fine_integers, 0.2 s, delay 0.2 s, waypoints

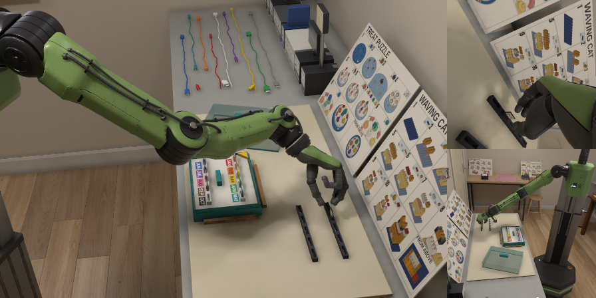R 331 -706 887, -50 -24 -83, 43 -90 1, 16, tips 15 31 124, 24 62 126, 7 62 126, -10 40 66. Base. Camera -787 -902 1789, 77 32 -55, 35 -94 -5
33121,-70604,88703,28120,6312,-8579,1571,1475,3117,12404,2364,6189,12594,682,6187,12586,-979,3994,6566,0,0,0

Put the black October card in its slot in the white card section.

33019,-71730,88315,28102,6420,-8414,1500,1480,3211,12500,2360,6172,12593,678,6119,12585,-978,3992,6575,-1,0,2
